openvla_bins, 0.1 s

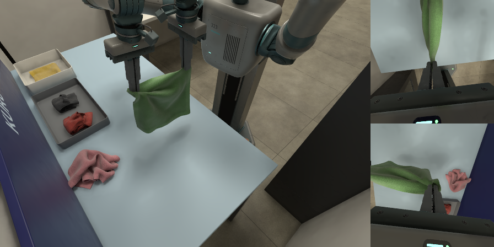R -165 -116 666, -10 68 72, -74 43 -52, 3. L 3 -209 741, -1 62 79, -66 -59 46, 4. Base. Camera 765, 0 -62 -79

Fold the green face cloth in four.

128 128 128 128 128 128 0 128 128 128 128 128 128 2 128 128 128
